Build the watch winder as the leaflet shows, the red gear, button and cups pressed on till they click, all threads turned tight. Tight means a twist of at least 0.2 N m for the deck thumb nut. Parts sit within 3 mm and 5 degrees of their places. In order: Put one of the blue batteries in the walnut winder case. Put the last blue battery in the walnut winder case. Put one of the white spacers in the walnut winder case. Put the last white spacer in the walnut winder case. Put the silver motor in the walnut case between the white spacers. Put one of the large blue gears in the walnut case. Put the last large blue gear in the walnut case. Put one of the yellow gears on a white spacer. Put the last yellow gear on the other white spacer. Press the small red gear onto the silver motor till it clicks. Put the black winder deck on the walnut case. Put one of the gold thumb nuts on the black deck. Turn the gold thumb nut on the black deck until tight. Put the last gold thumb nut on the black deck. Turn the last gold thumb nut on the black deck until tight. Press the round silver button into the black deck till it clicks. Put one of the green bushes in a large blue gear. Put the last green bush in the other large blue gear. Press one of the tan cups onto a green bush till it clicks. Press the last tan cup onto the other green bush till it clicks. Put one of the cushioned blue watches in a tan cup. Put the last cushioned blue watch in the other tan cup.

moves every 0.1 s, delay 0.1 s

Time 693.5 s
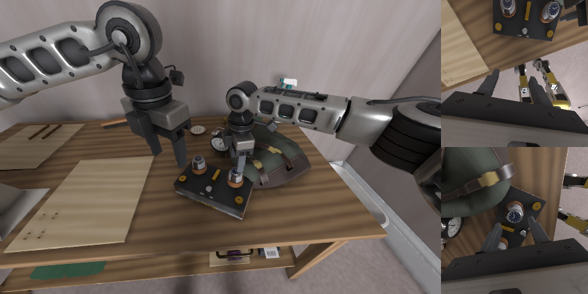C541 R515592338501600500519500402056e573534295 L475560311500600500587500450062e405523301 E510540

hold
hold
hold
R502494503
R504489506500498500500
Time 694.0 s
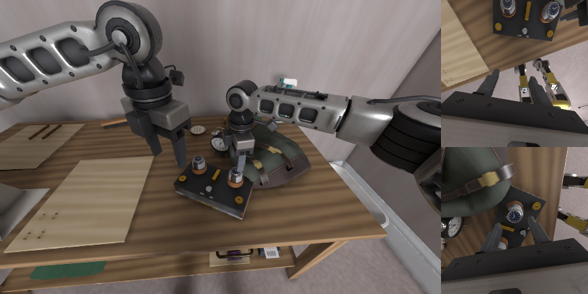C541 R515591338501600500519500402056e573534295 L475560311500600500587500450062e405523301 E510540

R505490507502487499500
R505496507504475498500
R505498507505469497500
R505499508505468497500
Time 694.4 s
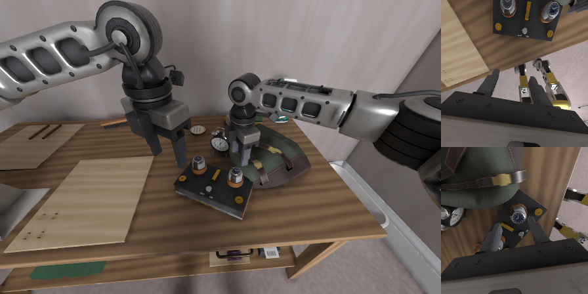C541 R517588341502600504543503410056e573532295 L475560311500600500587500450062e405523301 E510540

R505499509505467497500e506495498
R506500509505467497500e507494498
R506500509505467497500
R506501510505467497497
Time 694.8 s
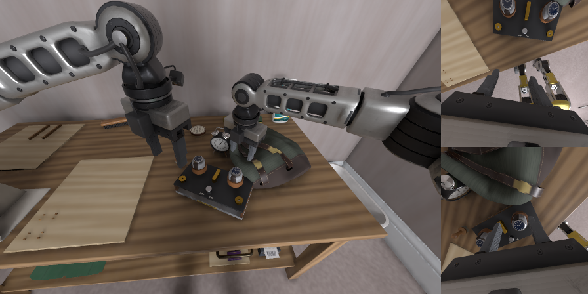C540 R520588345503599513580506441056e575530294 L475560311500600500587500450062e405523301 E510540

R506501510505467497500
R505501510505466497500
R505501510505466497500
R506501510505467497500e511500496
